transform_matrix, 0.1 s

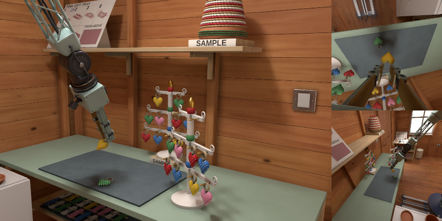R 900 135 206, 50 11 -86, 21 95 24, 26. Base. Camera 81 -736 510, 80 57 -17, 58 -81 1
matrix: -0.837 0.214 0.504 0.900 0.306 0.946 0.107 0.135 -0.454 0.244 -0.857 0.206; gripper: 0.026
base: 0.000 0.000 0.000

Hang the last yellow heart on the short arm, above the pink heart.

matrix: -0.743 0.242 0.623 0.899 0.331 0.943 0.028 0.091 -0.581 0.227 -0.781 0.226; gripper: 0.011
